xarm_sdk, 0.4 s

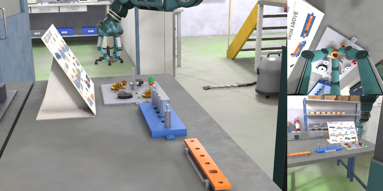R 493 -474 125, 0 0 -100, -97 26 0, 18, tips 0 -16 152, 15 9 152, -16 9 152. Camera 1050 1047 429, -40 -87 -28, -91 42 -2
arm.set_servo_cartesian([493.2, -474.0, 125.1, -180.0, 0.0, -104.8])
arm.set_gripper_position(104)
arm.move_thumb(0.0, -16.4, 152.2)
arm.move_index(14.9, 8.6, 151.6)
arm.move_middle(-15.9, 9.2, 151.9)

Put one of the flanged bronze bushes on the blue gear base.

arm.set_servo_cartesian([493.3, -474.1, 128.3, -180.0, 0.1, -104.8])
arm.set_gripper_position(19)
arm.move_thumb(0.0, -3.7, 146.1)
arm.move_index(1.0, 0.2, 143.8)
arm.move_middle(-0.1, -0.1, 143.0)
